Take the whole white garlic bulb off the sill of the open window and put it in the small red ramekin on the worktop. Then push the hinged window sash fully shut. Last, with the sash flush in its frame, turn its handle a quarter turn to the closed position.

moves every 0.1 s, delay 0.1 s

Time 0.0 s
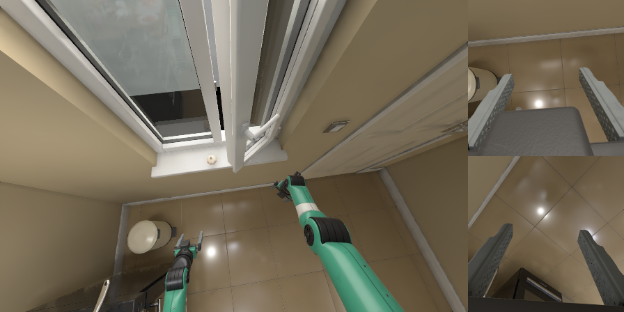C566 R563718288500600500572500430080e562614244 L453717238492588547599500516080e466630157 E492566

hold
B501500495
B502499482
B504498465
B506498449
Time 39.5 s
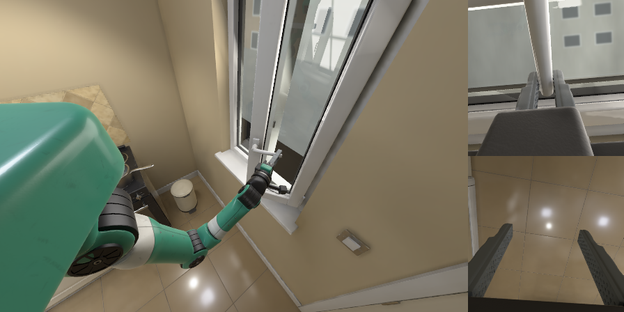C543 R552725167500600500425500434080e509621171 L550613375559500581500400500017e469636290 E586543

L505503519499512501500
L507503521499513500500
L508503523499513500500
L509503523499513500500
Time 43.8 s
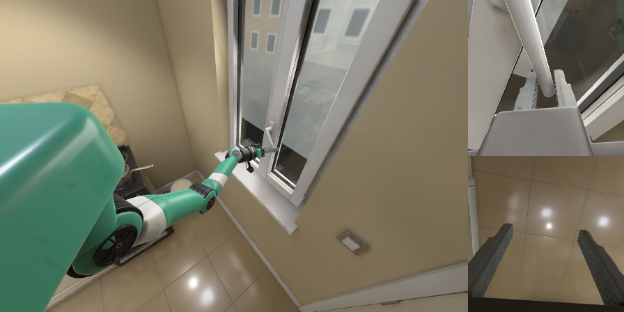C543 R553725167500600500425500434080e509621171 L554634407585521548552454428019e473618323 E586543

L484515519519498516500
L483514520519497516500
L483512521519497516500
L482511522519497516500
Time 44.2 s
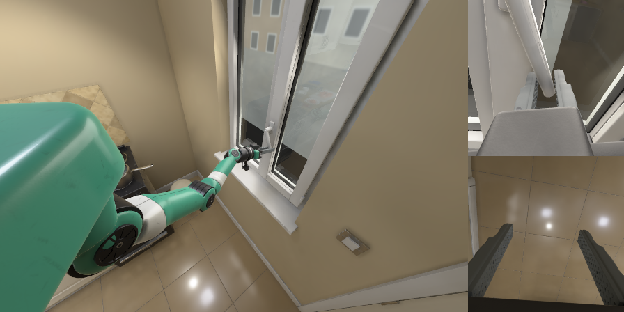C543 R553725167500600500425500434080e509621171 L551638411581524553558478421019e473617324 E586543

L482509522519497516500
L482507522519497516500
L482505521518497515500
L483504520516497513500
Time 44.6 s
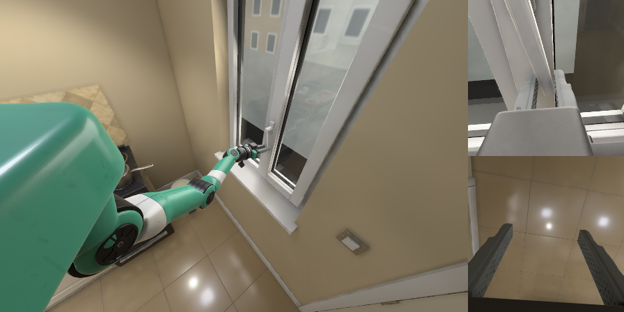C543 R553725167500600500425500434080e509621171 L547639417577525558560504420019e473616326 E586543

L485503517513498511500
L488502514510498508500
L490502511
hold
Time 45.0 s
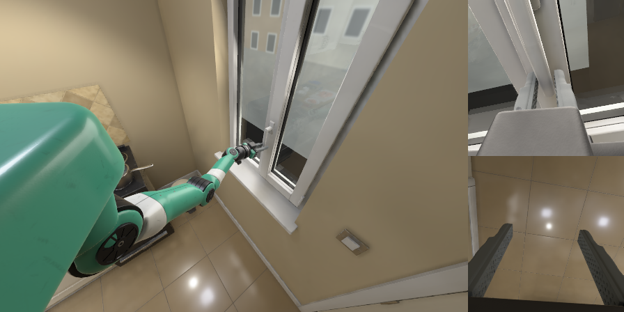C543 R553725167500600500425500434080e509621171 L545640419575525561559516421019e472615327 E586543

hold
hold
L492502508503497504537
hold
hold
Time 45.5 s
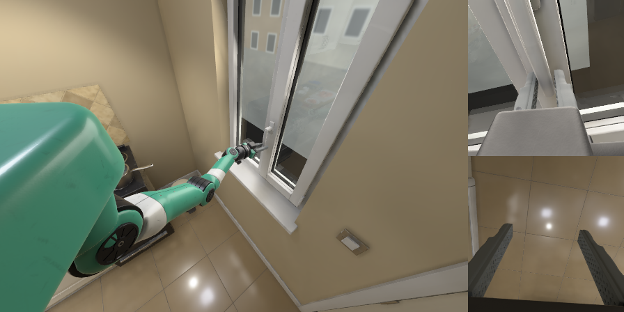C543 R552725167500600500425500434080e509621171 L544640420574525562560517422032e472615327 E586543

hold
hold
hold
L499500500500500500500
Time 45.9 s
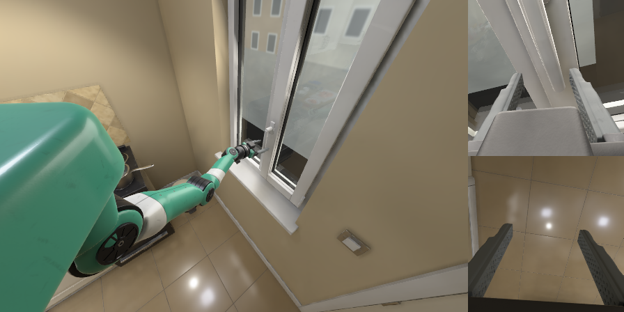C543 R552725167500600500425500434080e509621171 L543640421573526563560520422056e472615327 E586543

L498499498499500498500
L496498494496500497500
L493497489493500495500
L489496484491500494500
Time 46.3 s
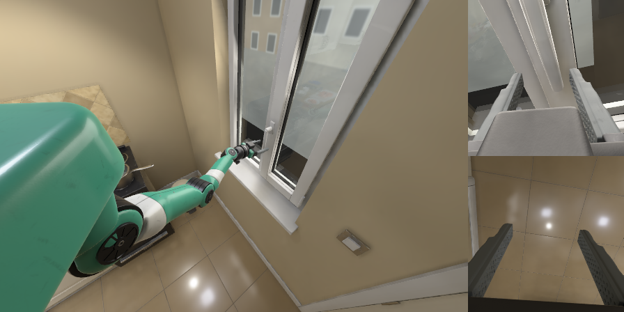C543 R552725167500600500425500434080e509621171 L541639419574526562561514422056e471617325 E586543

L483494480491500493500
L477492477492500494500
L471490475494500495500
L470490475
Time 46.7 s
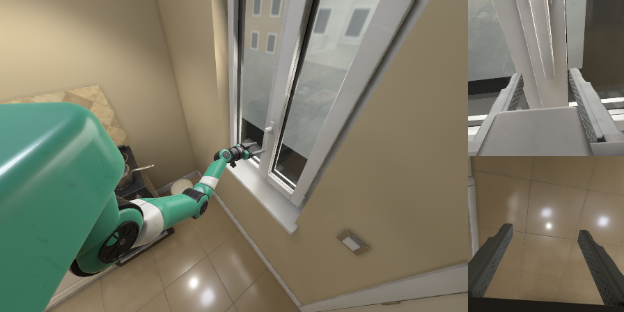C543 R552725167500600500425500434080e509621171 L532636410576526560562501421056e465625318 E586543

L471490477
L477492481
L483494487
L490496492
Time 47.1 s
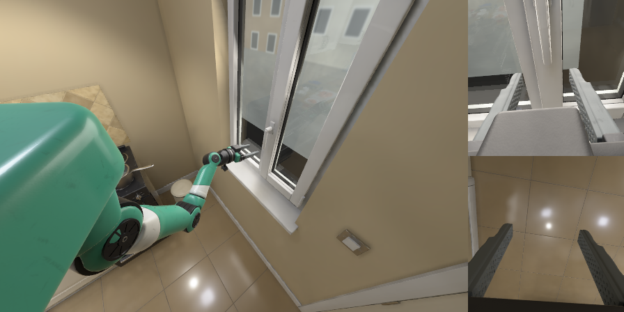C543 R552725167500600500425500434080e509621171 L525634404576526560562500421056e460631310 E586543

hold
hold
hold
hold
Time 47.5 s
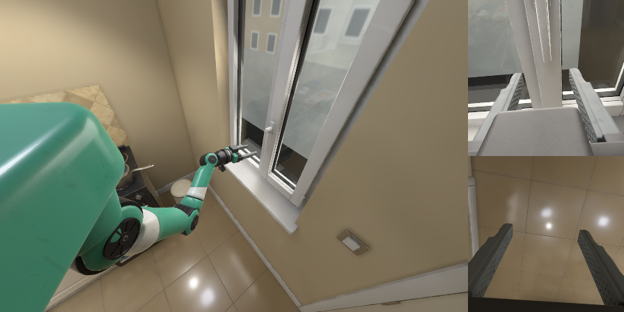C543 R552725167500600500425500434080e509621171 L524633403576526559561500421056e459631310 E586543

hold
hold
hold
hold
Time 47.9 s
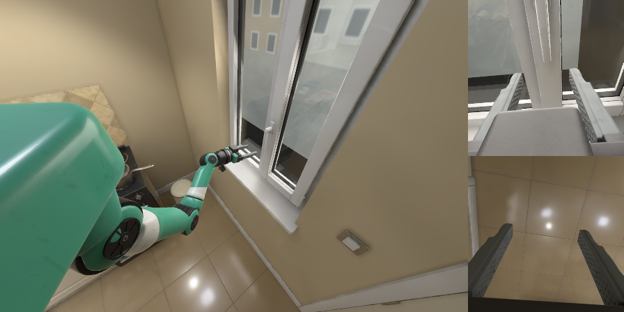C543 R552725167500600500425500434080e509621171 L524633403576526559561500421056e459631310 E586543

hold
hold
hold
hold
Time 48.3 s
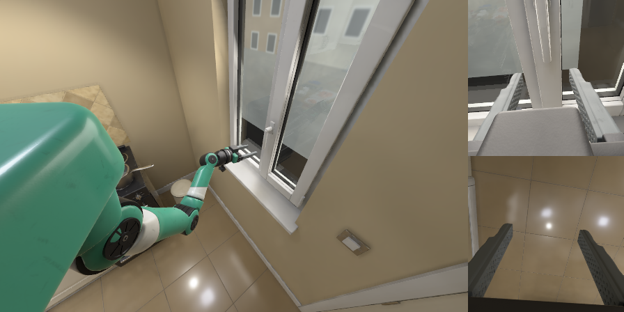C543 R552725167500600500425500434080e509621171 L524633403576526559561500421056e459631310 E586543

done
